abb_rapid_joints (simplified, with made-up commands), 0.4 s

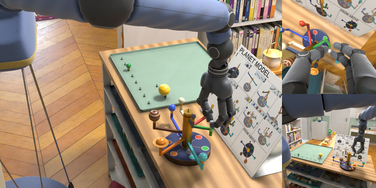R joints 114 59 -131 102 -65 9 -169, 723 -486 168, 1 6 -100, 50 -86 -4, 9, tips 0 -13 176, 15 22 178, -15 15 176. Torso joints 773. Base. Camera 274 -1669 1047, 15 83 -53, 98 -18 -1
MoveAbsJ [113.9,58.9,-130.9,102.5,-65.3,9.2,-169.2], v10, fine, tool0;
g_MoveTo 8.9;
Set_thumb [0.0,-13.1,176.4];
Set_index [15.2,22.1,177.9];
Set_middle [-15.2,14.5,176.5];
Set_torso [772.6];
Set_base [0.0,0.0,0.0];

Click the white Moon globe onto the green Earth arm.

MoveAbsJ [111.6,59.2,-129.3,102.1,-65.0,8.0,-169.5], v40, fine, tool0;
g_MoveTo 0.0;
Set_thumb [0.0,-9.0,173.9];
Set_index [15.2,21.9,178.7];
Set_middle [-15.2,8.2,173.9];
Set_torso [773.5];
